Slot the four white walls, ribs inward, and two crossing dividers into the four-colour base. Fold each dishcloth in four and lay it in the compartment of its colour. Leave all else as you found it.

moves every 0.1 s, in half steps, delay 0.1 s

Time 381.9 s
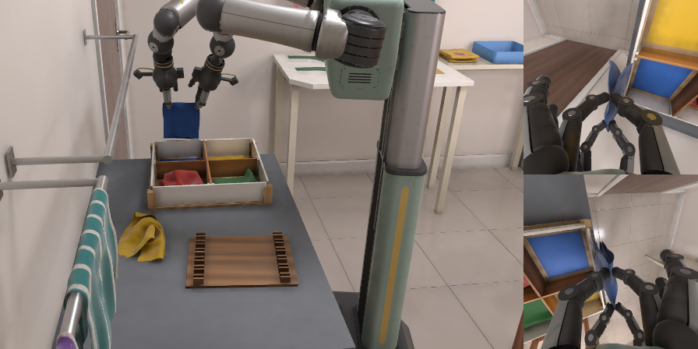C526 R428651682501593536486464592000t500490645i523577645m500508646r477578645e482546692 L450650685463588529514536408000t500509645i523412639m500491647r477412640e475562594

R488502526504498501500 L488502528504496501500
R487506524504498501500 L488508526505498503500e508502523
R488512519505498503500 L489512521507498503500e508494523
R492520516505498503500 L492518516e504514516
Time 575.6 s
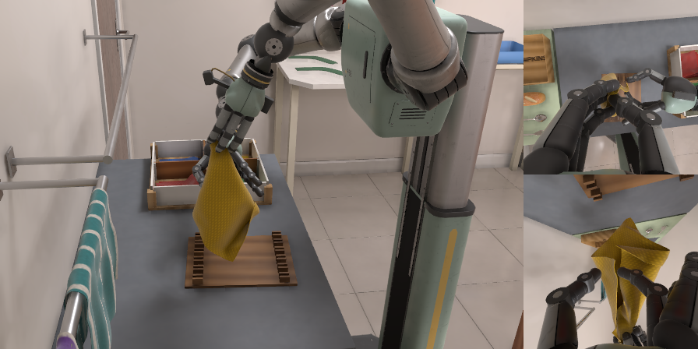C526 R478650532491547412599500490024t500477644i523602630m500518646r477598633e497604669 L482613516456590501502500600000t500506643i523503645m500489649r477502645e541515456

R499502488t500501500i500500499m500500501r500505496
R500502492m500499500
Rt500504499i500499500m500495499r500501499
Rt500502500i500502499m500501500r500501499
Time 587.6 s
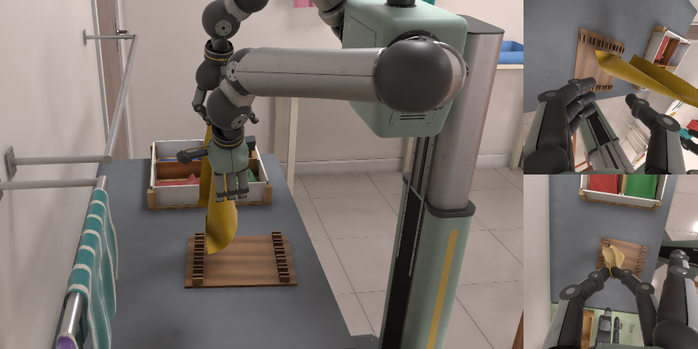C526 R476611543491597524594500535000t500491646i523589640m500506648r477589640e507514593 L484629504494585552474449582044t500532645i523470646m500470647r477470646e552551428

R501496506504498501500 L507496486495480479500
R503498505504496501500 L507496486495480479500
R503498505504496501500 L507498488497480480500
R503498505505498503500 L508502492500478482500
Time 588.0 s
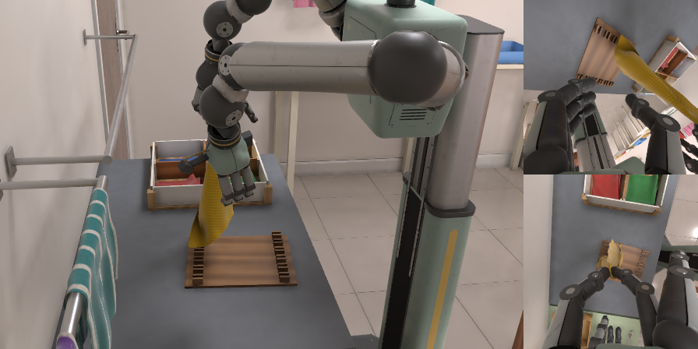C526 R476611544489596527593500537000t500491646i523589640m500506648r477589640e508514591 L486629501501587549453458577044t500532645i523470646m500470647r477470646e550549429

R503498505503498503500 L507506494502476481500
R503498503502498501500 L508508498506476482500
R501498506502498501500 L509510502508476484500
R501498506502498501500 L507512504509476486500
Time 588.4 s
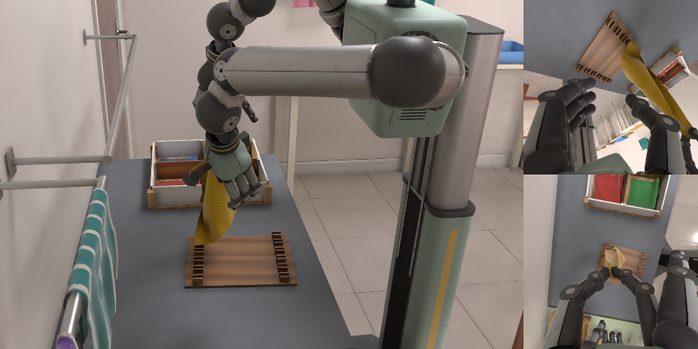C526 R476611544487595530592500539000t500491646i523589640m500506648r477589640e510514589 L487630499506586551433466565044t500532645i523470646m500470647r477470646e550551429

R503498503502498501500 L508512506509476487500
R503496503502498501500 L508512506509476487500
R503496503502498501500 L508514506511476487500
R503498503502498500500 L508514508511476487500
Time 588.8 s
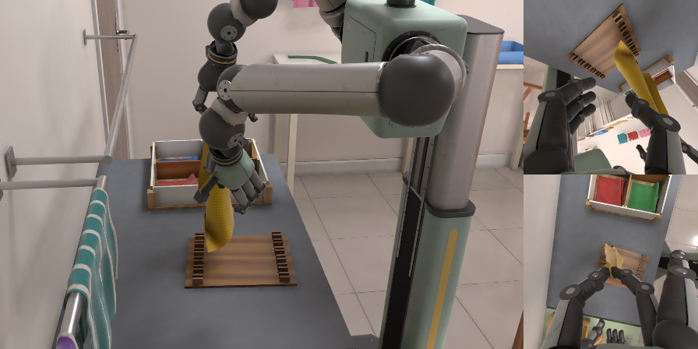C526 R476611545486594532591500541000t500491646i523589640m500506648r477589640e511513588 L488633499505581558418469549044t500532645i523470646m500470647r477470646e553556426

R501500504502498500500 L508514508511476485500
R501498506502498501500 L506514507509476486500
L506514507509476487500
R503498503502498501500 L508512508511476487500
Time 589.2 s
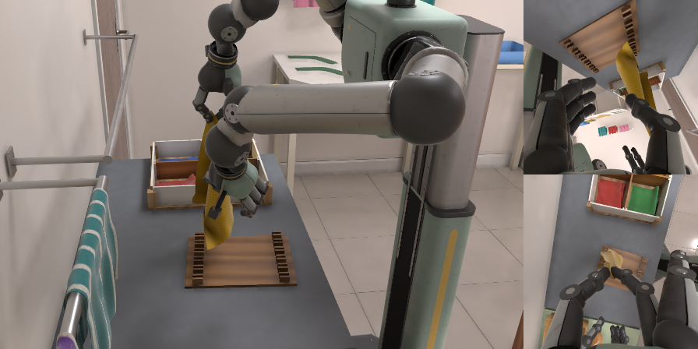C526 R476610545485593533591500542000t500491646i523589640m500506648r477589640e511513587 L489637500502576565408476531044t500532645i523470646m500470647r477470646e557561424

L510512506511476487500
L508512506509476487500e519516493
R503500503502498501500 L508514508509474487500e521510493
R501500506 L508514508511474487500e523516494
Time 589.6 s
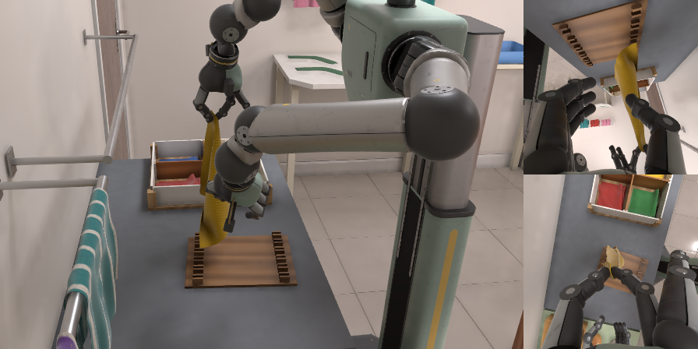C526 R476610545484593534590500543000t500491646i523589640m500506648r477589640e512513586 L491640502497570571402484512044t500532645i523470646m500470647r477470646e562565422

R503498503502498501500e497508495 L508514506511476487500
R503498503 L508512506509478487500
R501498504 L506508507508480490500
R501498504500498502500 L507508504506484490500
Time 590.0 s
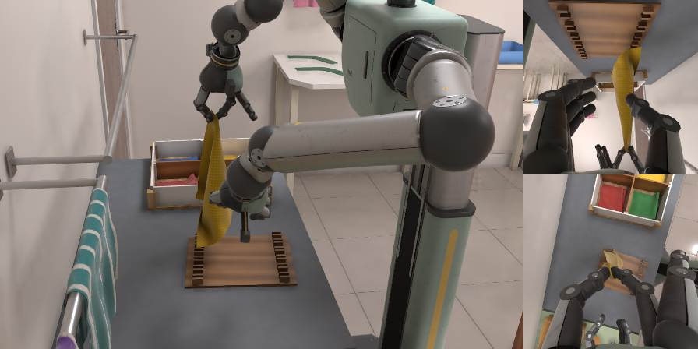C526 R476610545483592536590500544000t500491646i523589640m500506648r477589640e512514586 L492643503490565576401493493044t500532645i523470646m500470647r477470646e567569421

Re495508497 L505506505504488493500
R503498503 L505504505505490495500
L503502503503494497500
R503498503502500500500
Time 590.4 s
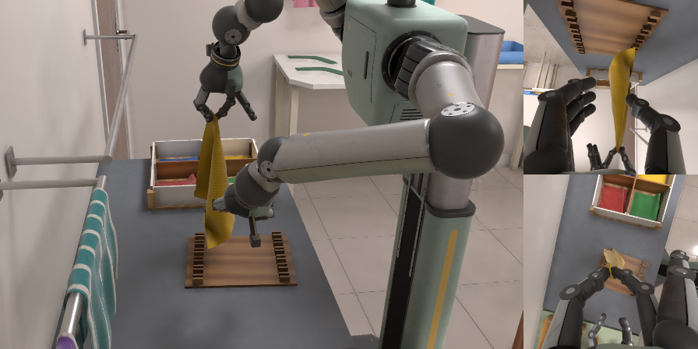C526 R475610545482592536589500545000t500491646i523589640m500506648r477589640e511515586 L492645503486562577402500482044t500532645i523470646m500470647r477470646e570571420

hold
hold
hold
hold
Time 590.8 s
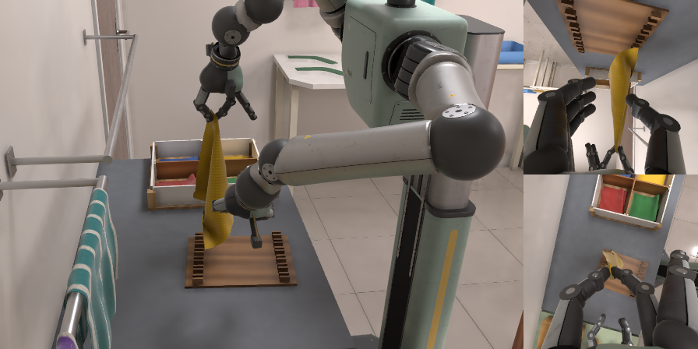C526 R476610545482591537589500545000t500491646i523589640m500506648r477589640e511515585 L492645503485561578402500481044t500532645i523470646m500470647r477470646e570571420

hold
hold
hold
hold
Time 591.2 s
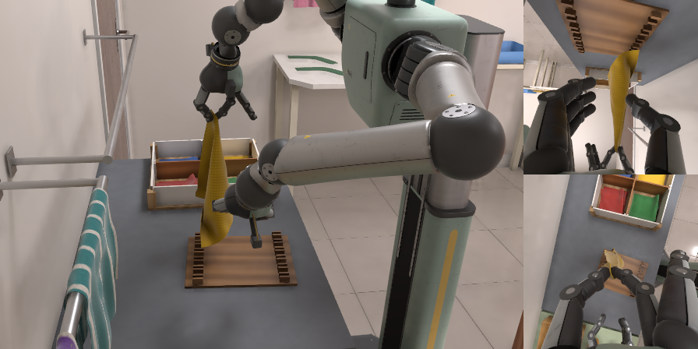C526 R476610546482591537589500545000t500491646i523589640m500506648r477589640e511515585 L492645503485561578402500481044t500532645i523470646m500470647r477470646e570571420

hold
hold
hold
hold
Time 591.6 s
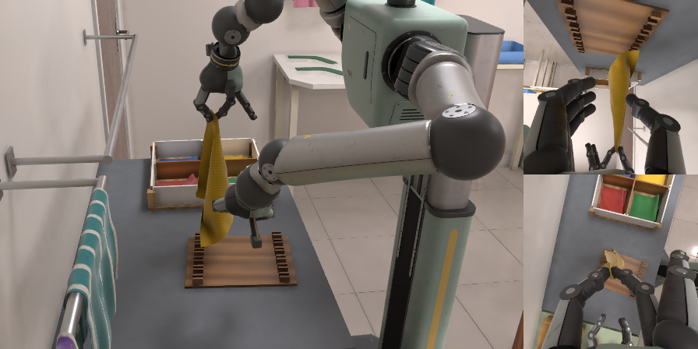C526 R476610545482591537589500545000t500491646i523589640m500506648r477589640e511515585 L492645503485561578402500481044t500532645i523470646m500470647r477470646e570571420

hold
hold
hold
hold
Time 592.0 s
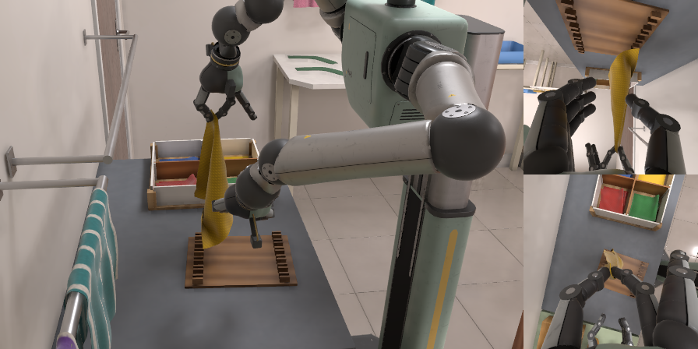C526 R476610545482591537589500545000t500491646i523589640m500506648r477589640e511515585 L492645503485561578402500481044t500532645i523470646m500470647r477470646e570571420

hold
hold
hold
hold
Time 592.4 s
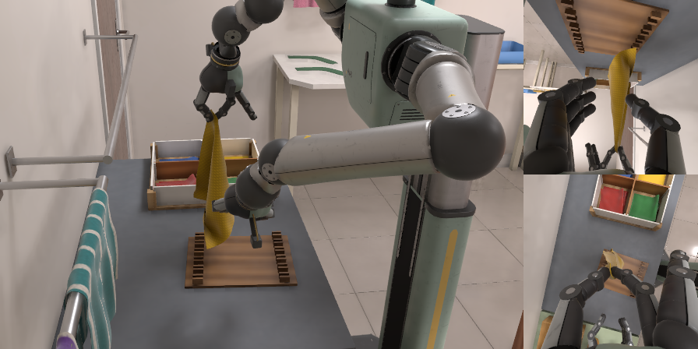C526 R476610545482591537589500545000t500491646i523589640m500506648r477589640e511515585 L492645503485561578402500481044t500532645i523470646m500470647r477470646e570571420

hold
hold
hold
hold
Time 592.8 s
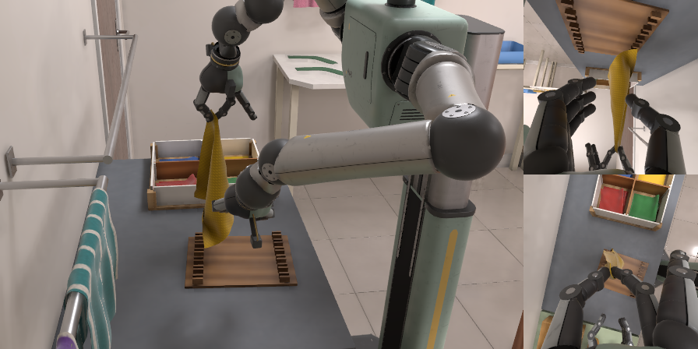C526 R476610545482591537589500545000t500491646i523589640m500506648r477589640e511515585 L492645503485561578402500481044t500532645i523470646m500470647r477470646e570571420

hold
hold
hold
hold
hold
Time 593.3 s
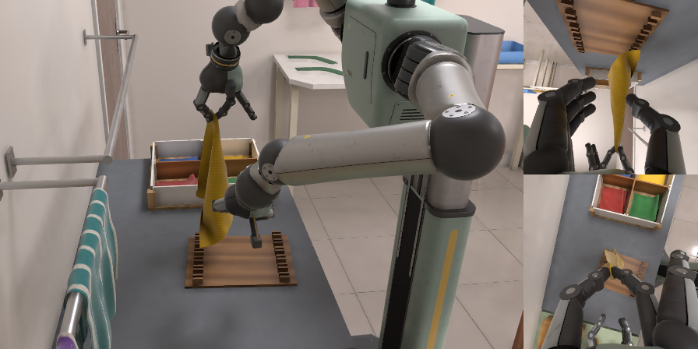C526 R476610545482591537589500545000t500491646i523589640m500506648r477589640e511515585 L492645503485561578402500481044t500532645i523470646m500470647r477470646e570571420

hold
hold
hold
hold
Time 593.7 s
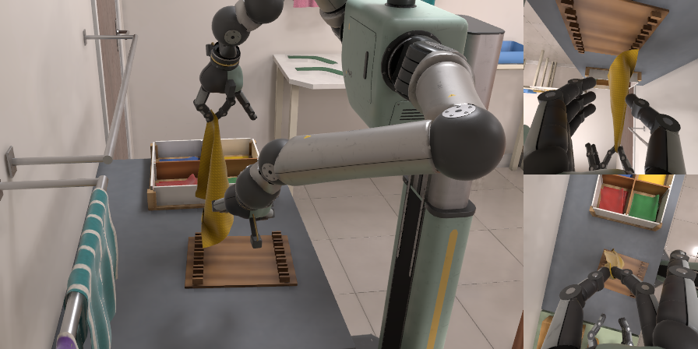C526 R476610545482591537589500545000t500491646i523589640m500506648r477589640e511515585 L492645503485561578402500481044t500532645i523470646m500470647r477470646e570571420

hold
hold
hold
hold
